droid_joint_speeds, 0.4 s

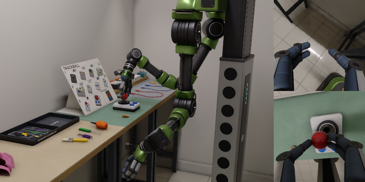R joints -30 19 107 35 -99 127, 496 87 894, 10 4 -99, 9 -100 -3, 36, tips 0 -26 144, 12 27 146, -12 26 146. L joints 93 -11 97 49 -101 28, 211 553 659, 44 37 -82, 64 -77 0, 44, tips 0 31 145, 12 -30 147, -12 -30 146. Torso joints 540. Base. Camera -529 1839 1379, 46 -86 -22, -88 -48 2

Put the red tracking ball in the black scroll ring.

[0.06, 0.06, -0.13, 0.01, -0.03, 0.06, 0.84, 0.000, 0.000, 0.000, 0.000, 0.000, 0.000, 0.000, 0.002, 0.002, 0.00, 0.00, 0.00, 0.00, 0.00, 0.00, 0.65, 0.000, 0.000, 0.000, 0.000, 0.000, 0.000, 0.000, 0.000, 0.000, 0.000, 0.000, 0.000, 0.000]
